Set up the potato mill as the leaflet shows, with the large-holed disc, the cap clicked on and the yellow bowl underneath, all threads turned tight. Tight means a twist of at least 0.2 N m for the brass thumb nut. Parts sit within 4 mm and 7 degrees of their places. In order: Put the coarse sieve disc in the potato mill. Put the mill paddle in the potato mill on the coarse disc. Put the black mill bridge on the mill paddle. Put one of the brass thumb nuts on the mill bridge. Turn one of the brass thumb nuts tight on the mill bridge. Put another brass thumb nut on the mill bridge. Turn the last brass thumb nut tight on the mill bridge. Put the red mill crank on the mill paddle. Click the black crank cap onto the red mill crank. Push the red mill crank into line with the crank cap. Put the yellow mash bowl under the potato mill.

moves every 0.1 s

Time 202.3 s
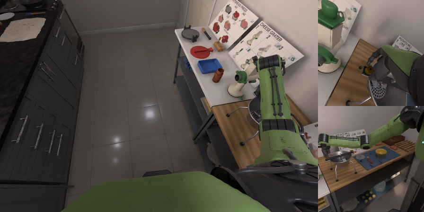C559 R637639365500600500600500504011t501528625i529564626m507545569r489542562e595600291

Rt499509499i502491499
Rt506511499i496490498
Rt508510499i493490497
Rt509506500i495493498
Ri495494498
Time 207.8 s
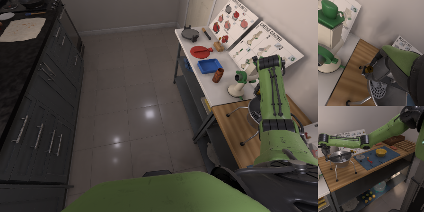C559 R637639365500600500600500504017t516525625i515568625m507545569r489542562e595600291

Rt487502500i512498500
Rt484507500i515494500
Rt488508500i511492500
Rt496509499i503492499
Rt504510499i496490498
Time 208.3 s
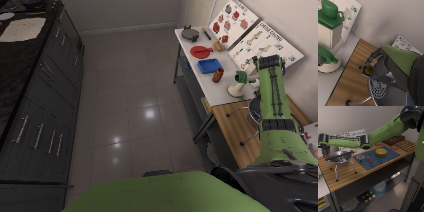C559 R637639365500600500600500504003t500534625i531559625m507545569r489542562e595600291

Rt509511499i494490498
Rt509506500i495493498
Rt509505500
R500501500t509505499i495494497
Rt510505498i494494497
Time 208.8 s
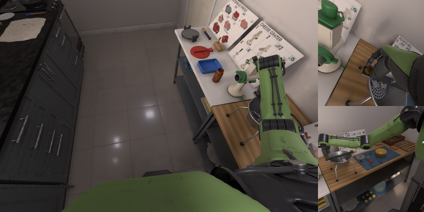C559 R637639365500600500600500504004t503533625i527559625m507545569r489542562e595600292

Rt511506498i493494497
Rt511507498i493494497
Rt512508497i494493497
Rt511510497i495492497
Ri497491498
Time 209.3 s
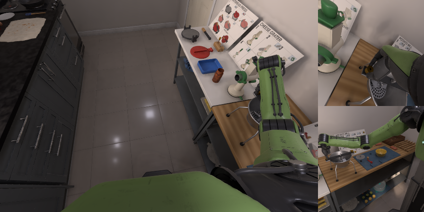C559 R637639365500600500600500504011t514529625i516564625m507545569r489542562e595600292

Rt504500500i498501500
Rt502497500i499504500
Rt502496500i500504500
Rt497497500i503503500
Rt490500500i510500500
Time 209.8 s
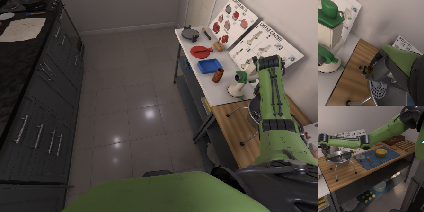C559 R637639365500600500600500504017t515525625i517568625m507545569r489542562e595600291

Rt484505500i514495500
Rt485508500i513493500
Rt493509500i507492500
Rt502510499i499491498
Rt508511499i494489498
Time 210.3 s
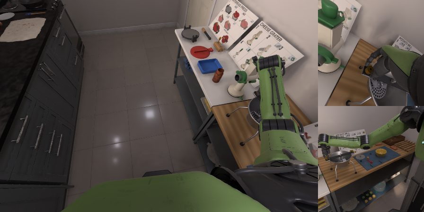C559 R637639365500600500600500504002t500535625i530558625m507545569r489542562e595600291

Rt510507500i494492498
hold
Rt509505499i495494497
Rt510506498i495494497
Rt511506498i494494497
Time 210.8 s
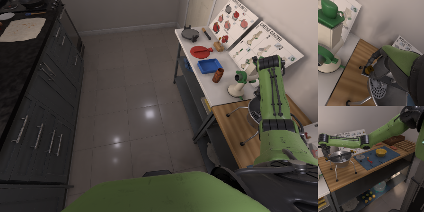C559 R637639365500600500600500504006t504532625i526560625m507545569r489542562e595600291

Rt511507498i493494497
Rt511508497i493493497
Rt511509497i494492497
Rt510510497
Rt505500500i497501500
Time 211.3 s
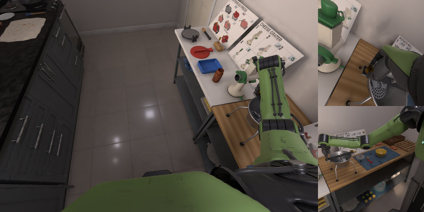C559 R637640365500600500600500504011t514528625i516563625m507545569r489542562e595600291

Rt503498500i498503500
Rt502496500i499505500
Rt499497500i501504500
Rt492499500i507501500
Rt486503500i513497500
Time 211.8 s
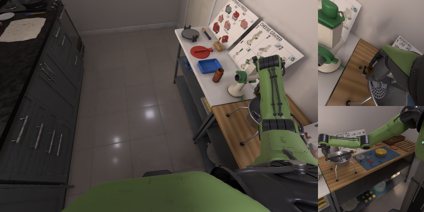C559 R637639365500600500600500504017t511525625i519568626m507545569r489542562e595600291

Rt485507500i515493500
Rt490509500i510492500
Rt498510499i502491499
Rt505511499i495490498
Rt508510499i493490497
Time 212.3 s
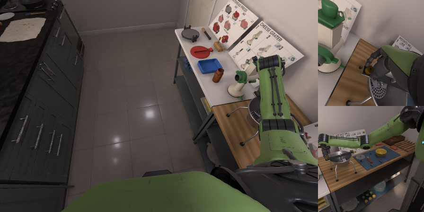C559 R637639365500600500600500504001t501535625i529558625m507545569r489542562e595600291

Rt509506500i495494498
Rt509505500
Rt510505499i495494498
Rt511505498i494494497
Rt511506498i493494497
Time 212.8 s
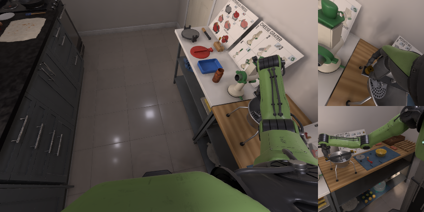C559 R637639365500600500600500504007t505531625i524561626m507545569r489542562e595600291

Rt511507498i493493497
Rt511509497i494493497
Rt510510497i495492497
Rt509511497
Rt504499500i498501500
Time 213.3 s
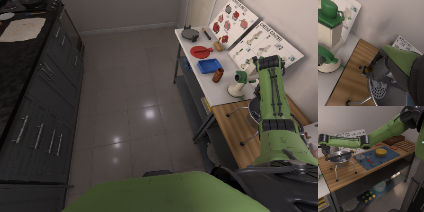C559 R637640365500600500600500504011t515528625i515564625m507545569r489542562e595600291

Rt502496499i499504500
Ri500505500
Rt495498500i504503500
Rt488501500i511499500
Rt484506500i515494500
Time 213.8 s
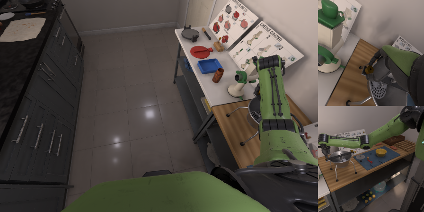C559 R637639365500600500600500504016t508525625i523567626m507545569r489542562e595600291

Rt487508500i513493500
Rt495509500i505492499
Rt503510500i497491499
Rt508511499i494489497
Rt509507500i495493498
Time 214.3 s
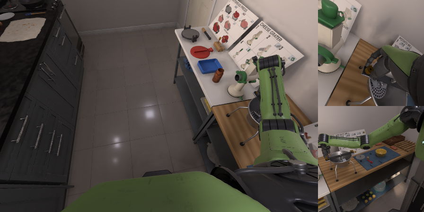C559 R637639365500600500600500504001t501535625i529558625m507545569r489542562e595600292

Rt509505500
Rt510505499i495494498
Rt510505499i494494498
Rt511506498i493494497
Rt511507498i493494497
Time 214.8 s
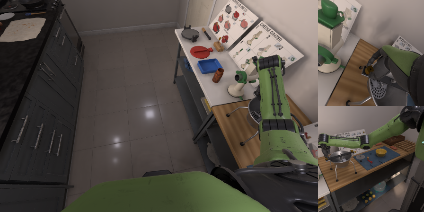C559 R637639365500600500600500504008t506531625i523561626m507545569r489542562e595600291

Rt512508497i494493497
Rt511509497i495492497
Rt509510497
Rt504500500i497501500
Rt503498500i498504500
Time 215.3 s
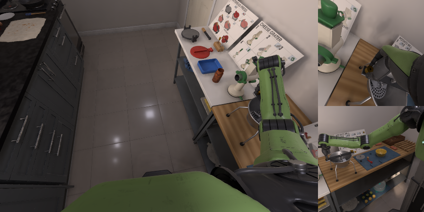C559 R637640365500600500600500504013t515527625i516565626m507545569r489542562e595600291

Rt502496500i498505500
Rt498497500i502503500
Rt491499500i509501500
Rt485504500i514496500
Rt485508500i514493500
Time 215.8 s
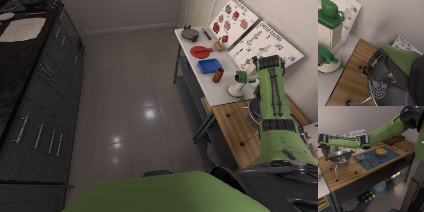C559 R637639365500600500600500504015t505526625i526566626m507545569r489542562e595600292

Rt492509499i508492499
Rt500510499i500491499
Rt507510499i495490498
Rt508509499i494490498
Rt509506500i495494498
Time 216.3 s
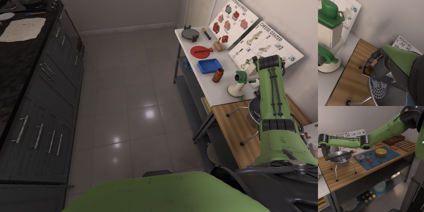C559 R637639365500600500600500504001t501535624i529558625m507545569r489542562e595600292

Rt509505500
Rt510505499i495495497
Rt511505498i494494497
Rt511506498i493494497
Rt511507497i493493497
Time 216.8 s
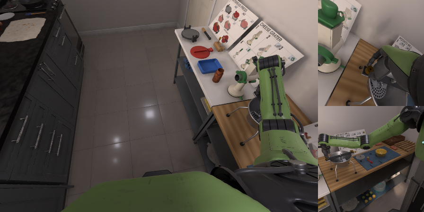C559 R637640365500600500600500504009t508530625i522562626m507545569r489542562e595600291

Rt511509497i494492497
Rt510510497i496491497
hold
Rt503499500i498502500
Rt502496500i499505500
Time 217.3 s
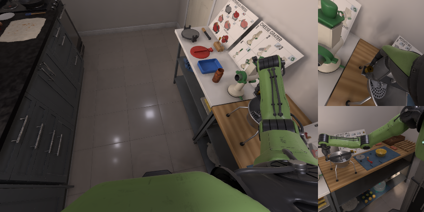C559 R637640365500600500600500504013t515527625i515565625m507545569r489542562e595600291

Rt500496500i500505500
Rt494498500i505502500
Rt487502500i512498500
Rt484507500i515494500
Rt488509500i511492500
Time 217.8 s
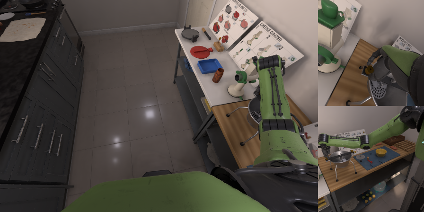C559 R637639365500600500600500504012t501528625i529564626m507545569r489542562e595600292

Rt497509499i504492499
Rt505510499i497490498
Rt509510499i494490498
Rt509506500
Rt509505500i495494498
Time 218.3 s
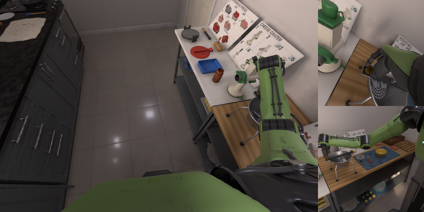C559 R637639365500600500600500504002t502535625i529558626m507545569r489542562e595600292

Rt510505499i495495497
Rt510505499i494495497
Rt511506498i493494497
Rt511507498i493494498
Rt511508497i493493497
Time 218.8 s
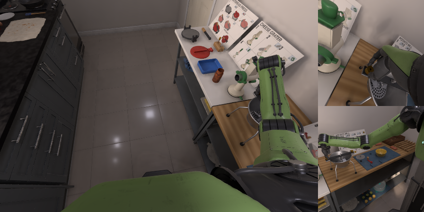C559 R637639365500600500600500504009t509530625i520563626m507545569r489542562e595600291

Rt511509497
Ri497491497
Rt504500500i498501500
Rt503497500i499504500
Rt501496500i499505500
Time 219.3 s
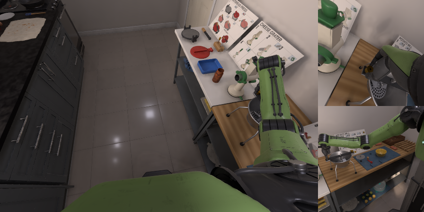C559 R637639365500600500600500504014t516526625i515566625m507545569r489542562e595600291

Rt496497500i503503500
Rt489500500i509500500
Rt485505500i515495500
Rt486508500i514493500
Rt493509500i507492500
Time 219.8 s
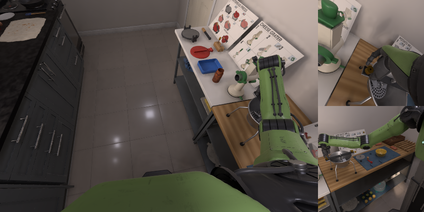C559 R637639365500600500600500504010t500529625i531563626m507545569r489542562e595600292

Rt502510499i499491498
Rt508511499i494489498
Rt510507499i494492498
R500500500
Rt509505499i495494497
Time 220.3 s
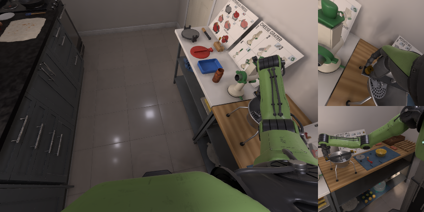C559 R637639365500600500600500504003t502534625i528558626m507545569r489542562e595600292

Rt510506499i495494497
Rt511506498i494495497
Rt511507498i493494497
Rt511508497i493493497
Rt511509497i494492497
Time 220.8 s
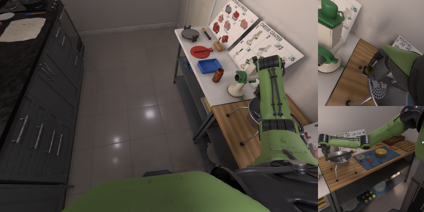C559 R637640365500600500600500504010t510529625i519563625m507545569r489542562e595600291

hold
Rt505500500i497501500
Rt503498500i498503500
Rt503496500i499505500
Rt499497500i501504500
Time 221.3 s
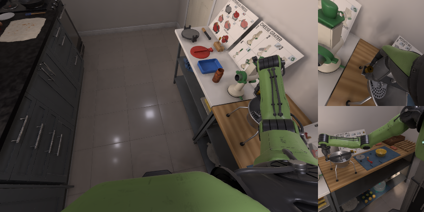C559 R637640365500600500600500504015t516526625i515566625m507545569r489542562e595600291

Rt492499500i507501500
Rt486503500i513497500
Rt484507500i514493500
Rt490509500i510492500
Rt499510499i502492499
